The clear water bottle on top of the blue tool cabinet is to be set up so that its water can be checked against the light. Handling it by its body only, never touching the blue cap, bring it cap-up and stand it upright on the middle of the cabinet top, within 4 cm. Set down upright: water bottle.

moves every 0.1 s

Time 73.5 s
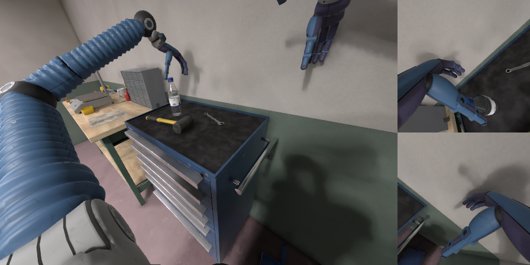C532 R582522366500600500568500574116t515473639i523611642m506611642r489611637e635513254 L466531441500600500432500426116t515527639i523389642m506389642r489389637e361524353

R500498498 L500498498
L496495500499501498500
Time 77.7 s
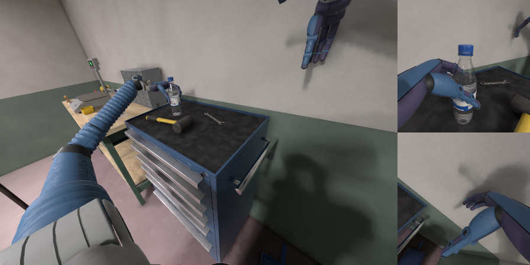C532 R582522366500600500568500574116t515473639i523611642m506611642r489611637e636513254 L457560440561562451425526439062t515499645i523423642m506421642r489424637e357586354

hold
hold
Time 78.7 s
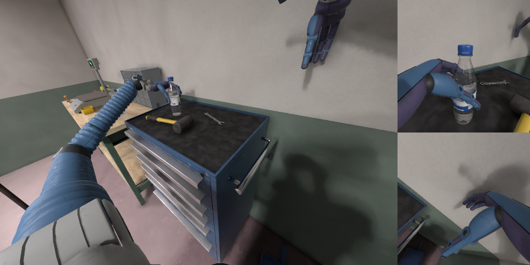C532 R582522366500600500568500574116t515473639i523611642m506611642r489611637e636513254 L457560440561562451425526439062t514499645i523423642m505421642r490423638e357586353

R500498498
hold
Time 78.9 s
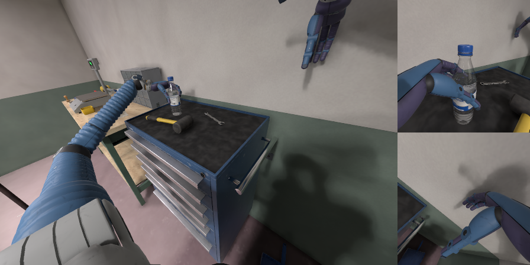C532 R582522366500600500568500574116t515473639i523611642m506611642r489611637e636513254 L457560440561562451425526439062t514499645i523423642m505421642r490423638e357586353

hold
L500491498
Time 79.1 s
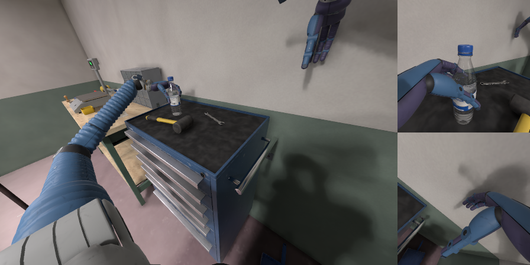C532 R582522366500600500568500574116t515473639i523611642m506611642r489611637e636513254 L457560440561562451425526439062t514499645i523423642m505421642r490423638e357586354

L500483498
L503473494
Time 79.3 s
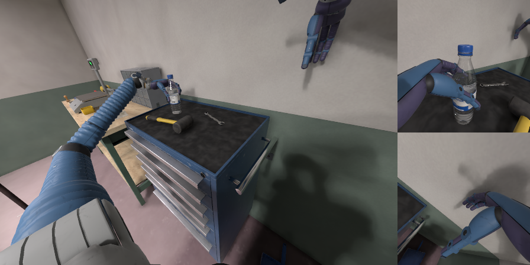C532 R582522366500600500568500574116t515473639i523611642m506611642r489611637e636513254 L457556439561562451425526439062t514499645i523423642m505421642r490423638e357584354

L508465488
L517467479t502475503
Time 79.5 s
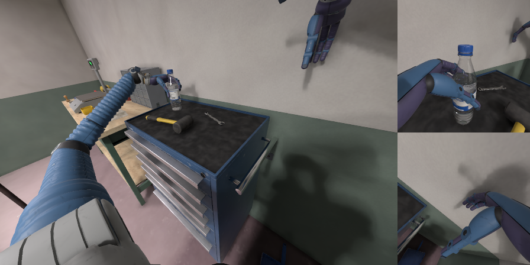C532 R582522366500600500568500574116t515473639i523611642m506611642r489611637e636513254 L459549437561562451425526439062t514499645i523423642m505421642r490423637e357581355

L526479469e499499499
L533490462e498508496
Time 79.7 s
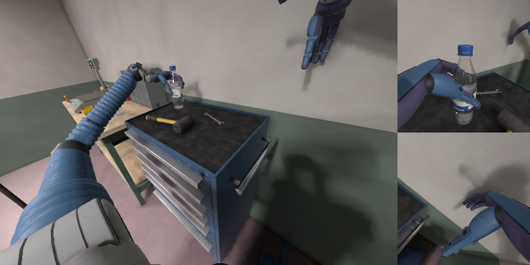C532 R582522366500600500568500574116t515473639i523611642m506611642r489611637e636513254 L466546430561562451425526439060t515497646i523423642m505421642r490424637e357581355

L534496460e498512495
L531503464e499515495
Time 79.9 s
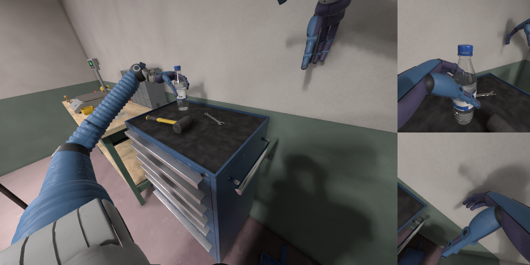C532 R582522366500600500568500574116t515473639i523611642m506611642r489611637e636513254 L473547422561562451425526439060t515497646i523423642m505421642r490424637e357584354

L525511470e499515495
L516517480e499517494
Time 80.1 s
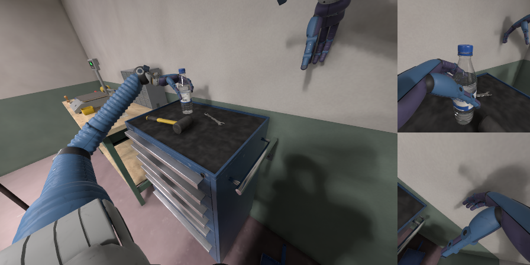C532 R582522366500600500568500574116t515473639i523611642m506611642r489611637e636513254 L478550416561562451425526439060t515497646i523423642m505421642r490424638e356587353

L507519490e499516494
L502512497e499510496
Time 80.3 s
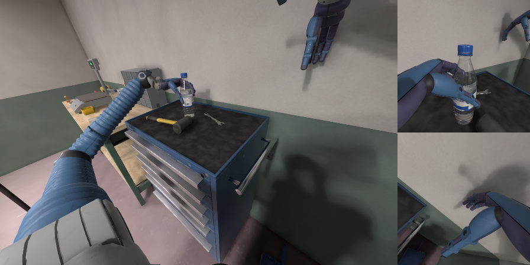C532 R582522366500600500568500574116t515473639i523611642m506611642r489611637e636513254 L479555415561562451425526439060t515497646i523423642m505421642r490424637e356591352

L500504498
hold
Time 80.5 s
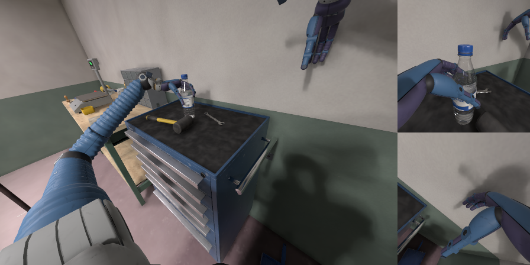C532 R582522366500600500568500574116t515473639i523611642m506611642r489611637e636513254 L479555415561562451425526439060t515497646i523423642m505421642r490424637e356592351

L500496498
hold
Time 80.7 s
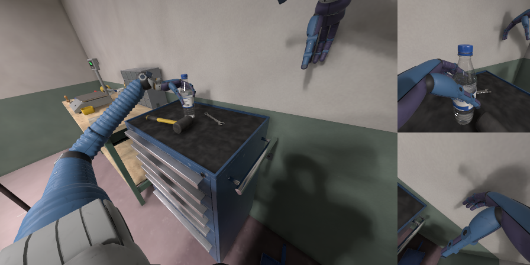C532 R582522366500600500568500574116t515473639i523611642m506611642r489611637e636513254 L479555415561562451425526439060t515497646i523423642m505421642r490424637e356592351

L499502498502500499500
L499508498503500498500
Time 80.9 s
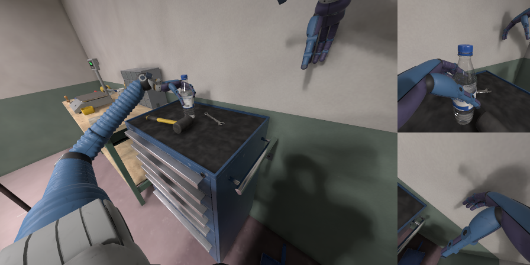C532 R582522366500600500568500574116t515473639i523611642m506611642r489611637e636513254 L479557415562562452425528440060t515497646i523423642m505421642r490424637e356593351

L499510498503500498500
L500506499
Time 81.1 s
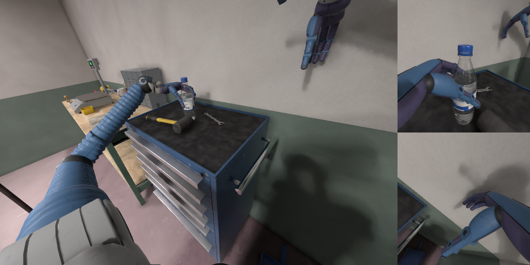C532 R582522366500600500568500574116t515473639i523611642m506611642r489611637e636513254 L479559415563562453426529440060t515497646i523423642m505421642r490424637e356596350

L500501499t501479501r500506499
hold
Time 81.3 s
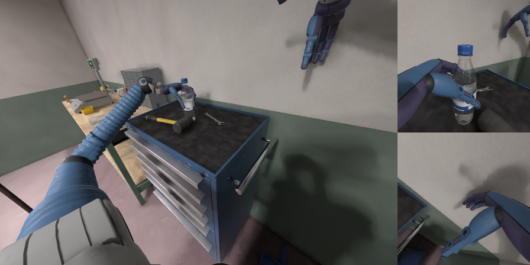C532 R582522366500600500568500574116t515473639i523611642m506611642r489611637e636513254 L479560415563562453426530440060t515498646i523423642m505421642r490424638e356597350

hold
hold
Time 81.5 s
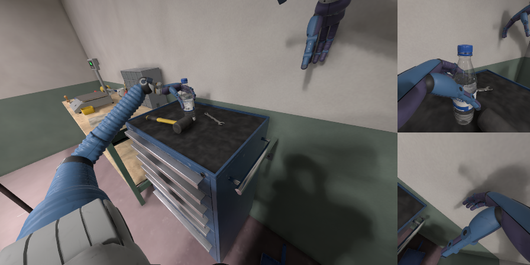C532 R582522366500600500568500574116t515473639i523611642m506611642r489611637e636513254 L479560415563562453426530440063t515500644i523423642m505422642r489424638e356597350

L500498498t501483502i499513497m500507498r500504499
Lt500495501i500504499m500502499r500501500
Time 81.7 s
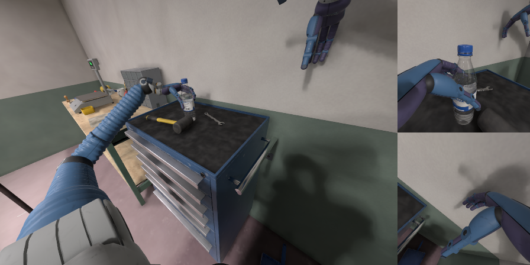C532 R582522366500600500568500574116t515473639i523611642m506611642r489611637e636513254 L479560415563562453426530440063t514501644i523423642m505421643r489424638e356597350

Lt500500502i500499500m500499500r500499500
hold
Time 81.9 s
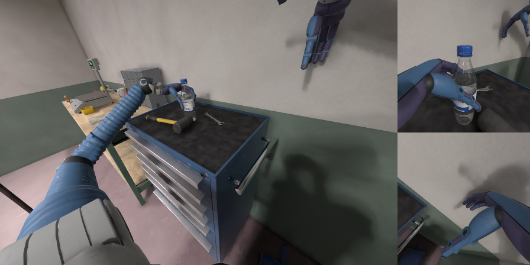C532 R582522366500600500568500574116t515473639i523611642m506611642r489611637e636513254 L479560415563562453426530440066t514502645i523422642m505420643r489423638e356597350

Lt501498499i500499500m500499500r500499500
Lt500501497i500499500m500499500r500499500
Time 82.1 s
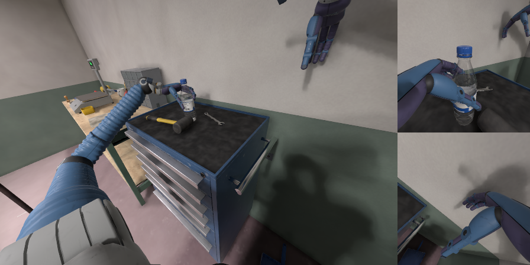C532 R582522366500600500568500574116t515473639i523611642m506611642r489611637e636513254 L479560415563562453426530440067t514503645i523421642m505419643r489422638e356597350

Lt500505497i500496500m500496500r500496500
Lt501506499i500491499m500491499r500492500
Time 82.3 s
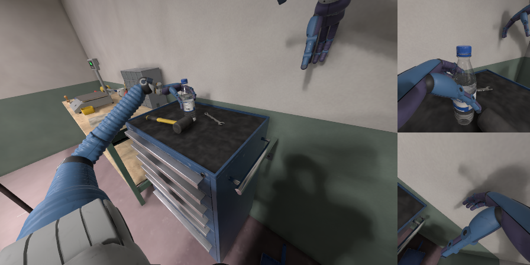C532 R582522366500600500568500574116t515473639i523611642m506611642r489611637e636513254 L479560415563562453426530440072t514505643i523419642m505417643r489420638e356597350

Lt501517498i500482499m500484499r501484499
Lt501519496i500477499m500482499r501481500
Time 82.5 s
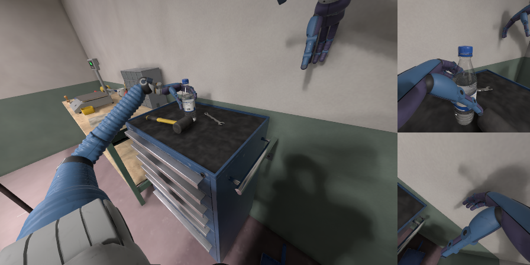C532 R582522366500600500568500574116t515473639i523611642m506611642r489611637e636513254 L479560415563562453426530440092t515514643i523407642m505406642r489410638e356597350

Lt500518495i500483500m501485500r500481499
Lt500509497i500489500m501489500r500485500
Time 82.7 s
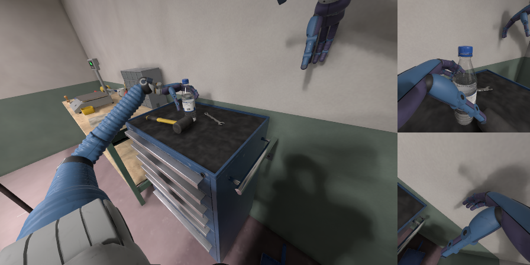C532 R582522366500600500568500574116t515473639i523611642m506611642r489611637e636513254 L479560415563562453426530440115t515525639i523395642m506397642r490398638e356597350

Lt500503499i500493500m500491500r500488500
Lm500494500r500493500
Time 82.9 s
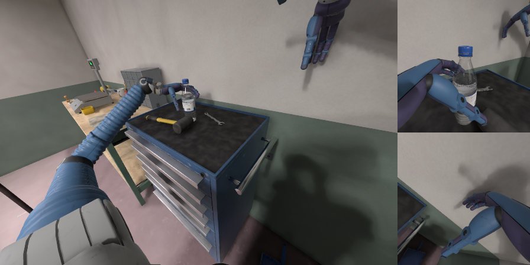C532 R582522366500600500568500574116t515473639i523611642m506611642r489611637e635513254 L479560415563562453426530440116t515526639i523390642m506391642r490390638e356597350

hold
hold
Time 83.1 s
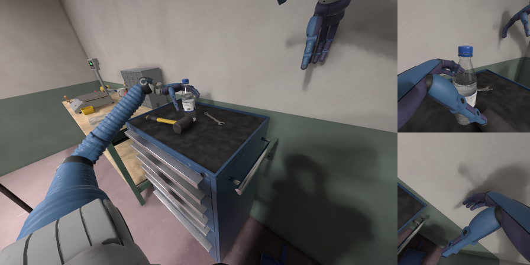C532 R582522366500600500568500574116t515473639i523611642m506611642r489611637e635513254 L479560415563562453426530440116t515527639i523389642m506389642r490389637e356597350

hold
hold
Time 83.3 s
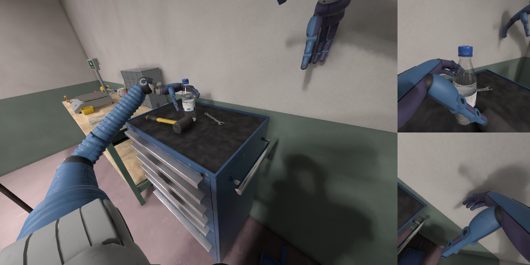C532 R582522366500600500568500574116t515473639i523611642m506611642r489611637e635513254 L479560415563562453426530440116t515527639i523389642m506389642r490388637e356597350

L498497500
L492495508
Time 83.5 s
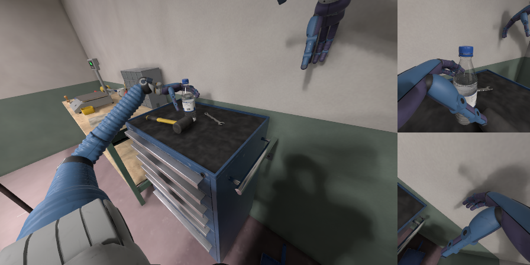C532 R582522366500600500568500574116t515473639i523611642m506611642r489611637e635513254 L478560416563562453426530440116t515527639i523389642m506389642r490388637e356597350

L485491516
L479486524e501484507
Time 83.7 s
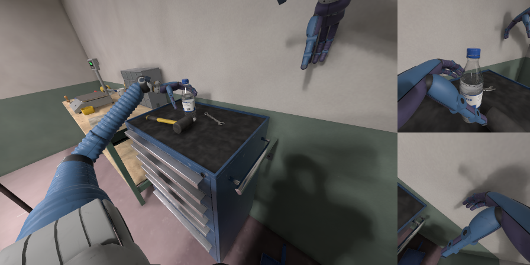C532 R582522366500600500568500574116t515473639i523611642m506611642r489611637e635513254 L475559419563562453426530440116t515527639i523389642m506389642r490388637e357596351

L475482529e500478508
L475476529e501473510
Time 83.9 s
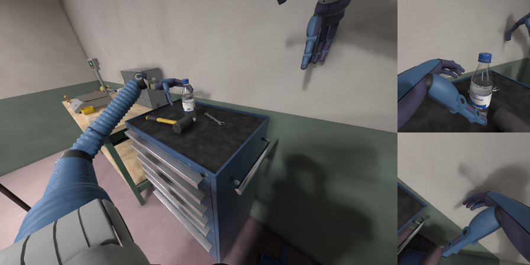C532 R582522366500600500568500574116t515473639i523611642m506611642r489611637e636513254 L469554427563562453426530440116t515527639i523389642m506389642r490388637e357591352

L477471527e501468510
L479466524e501463510
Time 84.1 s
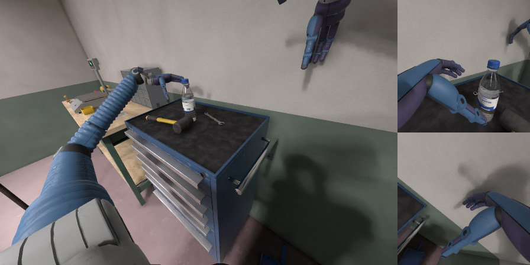C532 R582522366500600500568500574116t515473639i523611642m506611642r489611637e636513254 L464548433563562453426530440116t515527639i523389642m506389642r490388637e357585354

L481465521e500462507
L485470516e501464507
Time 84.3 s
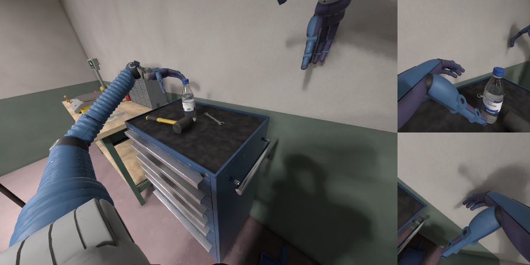C532 R582522366500600500568500574116t515473639i523611642m506611642r489611637e636513254 L460541438563562453426530440116t515527639i523389642m506389642r490388637e357578356

L489477511
L494488505
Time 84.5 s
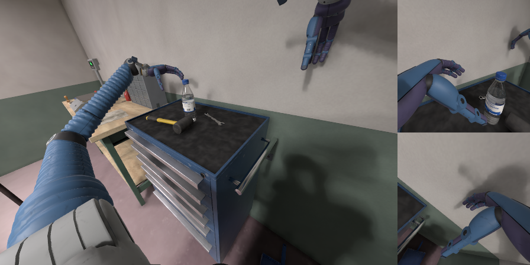C532 R582522366500600500568500574116t515473639i523611642m506611642r489611637e636513254 L458538440563562453426530440116t515527639i523389642m506389642r490388637e357572357

hold
hold
hold
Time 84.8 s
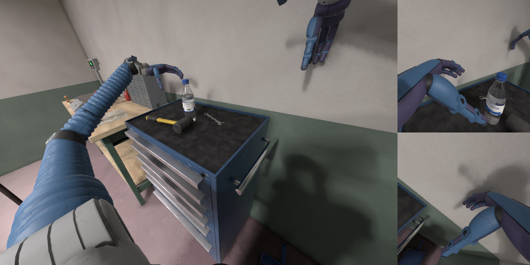C532 R582522366500600500568500574116t515473639i523611642m506611642r489611637e636513254 L458538441563562453426530440116t515527639i523389642m506389642r490388637e357571357

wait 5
L500497498
hold
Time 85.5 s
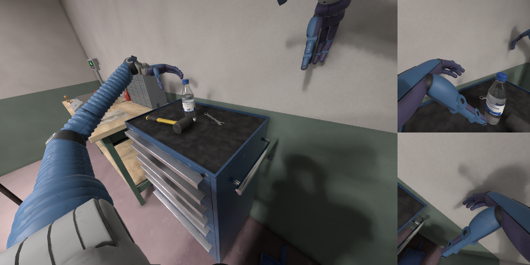C532 R582522366500600500568500574116t515473639i523611642m506611642r489611637e636513254 L458538441563562453426530440116t515527639i523389642m506389642r490388637e358571357

hold
hold
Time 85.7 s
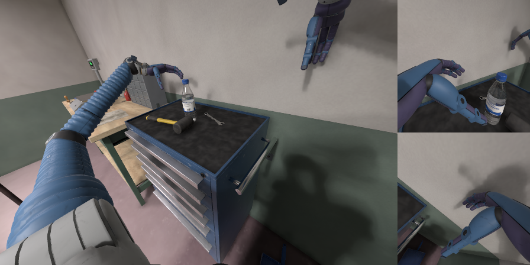C532 R582522366500600500568500574116t515473639i523611642m506611642r489611637e636513254 L458538441563562453426530440116t515527639i523389642m506389642r490388637e358571357

hold
hold
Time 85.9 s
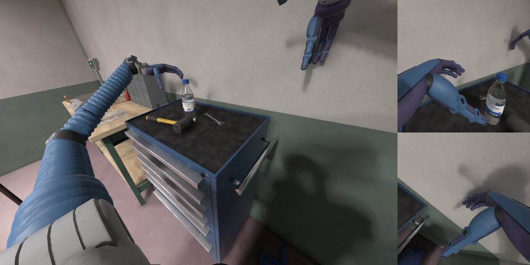C532 R582522366500600500568500574116t515473639i523611642m506611642r489611637e636513254 L458538441563562453426530440116t515527639i523389642m506389642r490388637e358571357

hold
hold
